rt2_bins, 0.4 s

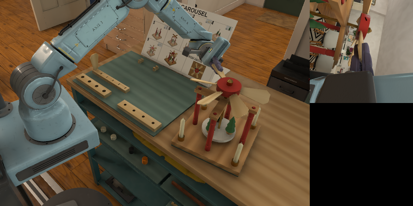R 572 -249 231, -44 -90 -4, 42 -24 87, 2. Base. Camera -30 -710 710, 45 61 -65, 81 -59 1

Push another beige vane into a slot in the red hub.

0 112 133 128 127 128 174 253 128 128 128
